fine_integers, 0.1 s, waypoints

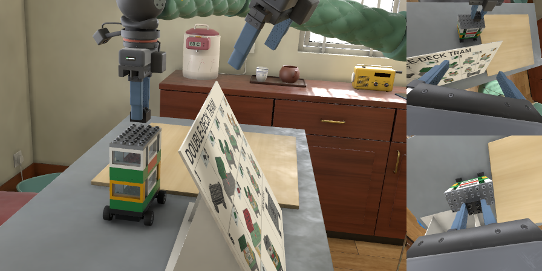R 960 144 206, 0 0 -100, -34 -94 0, 30. L 789 306 348, 26 -43 -87, -67 -73 16, 110. Base. Camera 996 1032 440, -17 -94 -30, -99 16 5
96048,14394,20634,30940,-5346,-61,3050,78912,30586,34849,25920,-9454,5722,11000,0,0,0

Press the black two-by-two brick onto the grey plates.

96654,15238,19410,30938,-5333,-1,1781,78873,30561,34878,25973,-9423,5692,11000,3,1,6
